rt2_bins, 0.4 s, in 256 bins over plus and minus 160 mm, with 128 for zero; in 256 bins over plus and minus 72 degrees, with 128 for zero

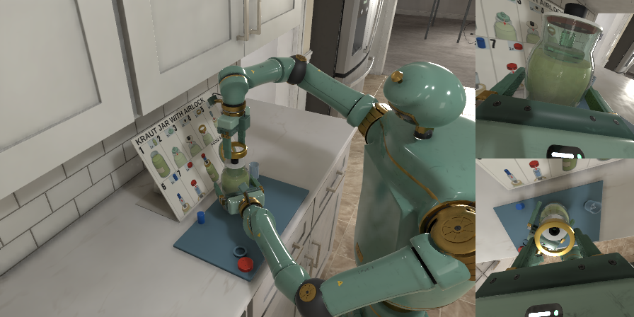R 500 -220 1147, 0 0 -100, -50 -87 0, 72. L 505 -232 1008, 34 -94 0, -94 -34 0, 110. Base. Camera 493 724 1730, 0 -84 -55, -100 1 -2

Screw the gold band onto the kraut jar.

0 128 128 128 128 128 128 114 129 128 128 128 128 128 70 128 128 128
